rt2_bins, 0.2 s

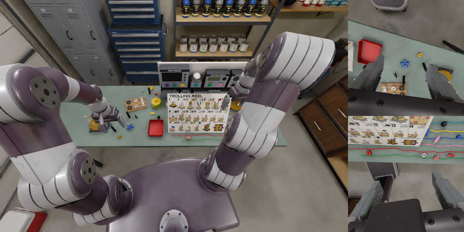R 347 -403 353, 0 0 -100, 0 -100 0, 94. L 381 205 321, 0 0 -100, 11 99 0, 78. Base. Camera 8 -16 895, 53 -12 -84, -22 -98 0

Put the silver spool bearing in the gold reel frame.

0 129 128 128 128 128 128 0 153 129 91 128 129 95 70 128 128 128
